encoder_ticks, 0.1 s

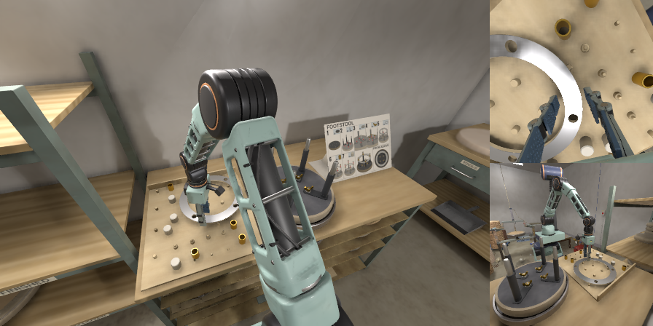R joints -8 35 7 106 -6 39 -50, 500 113 52, 0 1 -100, -93 37 0, 52. Torso joints 350. Base. Camera 3 108 680, 75 -25 -61, -31 -95 0
1962,2446,2130,3252,1982,2494,1474,52,350,0,0,2048

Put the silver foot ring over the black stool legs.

1960,2464,2128,3254,1978,2473,1476,52,350,0,0,2048
